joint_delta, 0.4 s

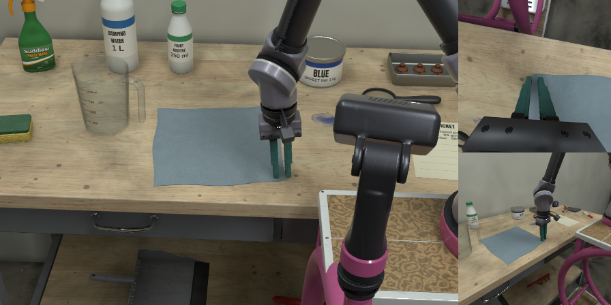R joints -57 37 -2 126 -12 25 49, 482 249 915, 1 -9 -100, -8 99 -9, 13. Camera -622 314 1809, 79 3 -61, 5 -100 1

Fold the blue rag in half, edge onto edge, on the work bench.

R413541440431434651516496
